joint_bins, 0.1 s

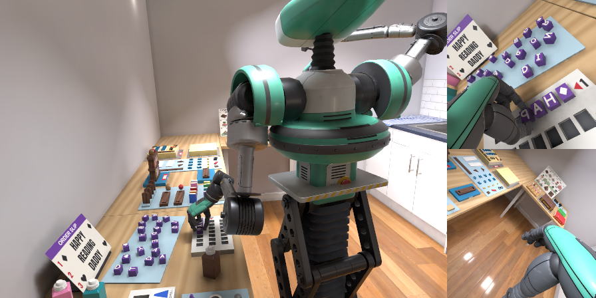R joints -3 125 28 121 105 -63 47, 414 -241 526, 0 0 -100, 100 0 0, 96, tips 15 -12 123, 21 106 124, 4 106 125, -13 107 122, -28 104 102. L joints -25 13 -4 117 -27 -88 86, 280 331 39, 0 0 -100, -24 -97 0, 13, tips 15 -26 124, 16 -64 126, 6 -45 63, -10 -43 56, -22 -41 51. Torso joints 454. Base. Camera -696 509 606, 93 -28 -25, -30 -95 -5

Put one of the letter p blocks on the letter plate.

128 128 128 128 128 128 128 255 128 128 128 128 128 128 128 128 128 128 128 128 128 128 128 128 128 128 130 128 126 127 54 128 128 128 128 128 128 128 128 130 128 128 129 128 128 130 128 128 128 128
